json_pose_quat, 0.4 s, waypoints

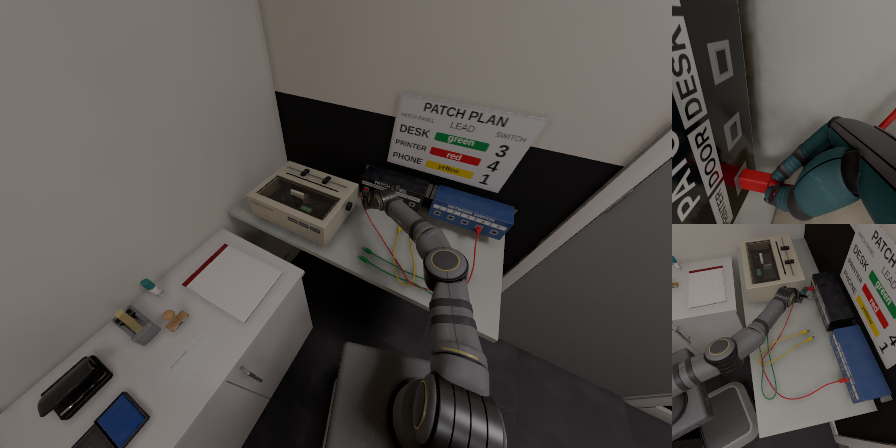R 752 215 75, 87 48 -7, -10 2 -100, 0, tips 10 33 104, 13 47 106, 5 37 55. Base. Camera 13 177 693, 65 14 -74, 21 -98 0
{"arm": {"position": [0.752, 0.215, 0.075], "rotation": [0.597, -0.619, 0.392, -0.327], "gripper": 0.000, "thumb": [0.010, 0.033, 0.104], "index": [0.013, 0.047, 0.106], "middle": [0.005, 0.037, 0.055]}, "base": [0.000, 0.000, 0.000]}

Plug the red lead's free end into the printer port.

{"arm": {"position": [0.763, 0.209, 0.076], "rotation": [0.597, -0.616, 0.392, -0.333], "thumb": [0.015, 0.055, 0.093], "index": [0.018, 0.020, 0.093], "middle": [0.005, 0.037, 0.053]}}
